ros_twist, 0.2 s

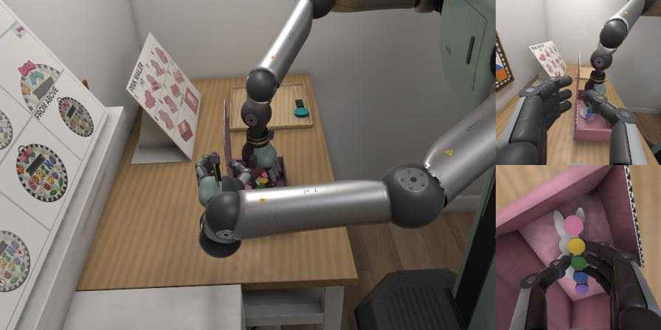R 584 -40 43, -1 -1 -100, -95 32 1, 20, tips 0 -20 145, 23 17 146, 0 18 146, -23 17 146. L 660 165 269, 3 -99 -11, -100 -3 0, 20, tips 0 20 145, 23 -18 146, 0 -18 146, -23 -17 146. Base. Camera 573 989 890, 3 -80 -60, -100 0 -6

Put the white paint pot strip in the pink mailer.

right_twist: {linear: {x: 0.006, y: 0.000, z: -0.034}, angular: {x: 0.00, y: 0.00, z: 0.00}}
right_gripper: {position: 0.005}
right_thumb: {thumb_x: 0.000, thumb_y: 0.000, thumb_z: 0.000}
right_index: {index_x: 0.000, index_y: 0.000, index_z: 0.000}
right_middle: {middle_x: 0.000, middle_y: 0.000, middle_z: 0.000}
right_ring: {ring_x: 0.000, ring_y: 0.000, ring_z: 0.000}
left_twist: {linear: {x: 0.000, y: 0.000, z: 0.000}, angular: {x: 0.00, y: 0.00, z: 0.00}}
left_gripper: {position: 0.020}
left_thumb: {thumb_x: 0.000, thumb_y: 0.000, thumb_z: 0.000}
left_index: {index_x: 0.000, index_y: 0.000, index_z: 0.000}
left_middle: {middle_x: 0.000, middle_y: 0.000, middle_z: 0.000}
left_ring: {ring_x: 0.000, ring_y: 0.000, ring_z: 0.000}
cmd_vel: {linear: {x: 0.000, y: 0.000}, angular: {z: 0.00}}
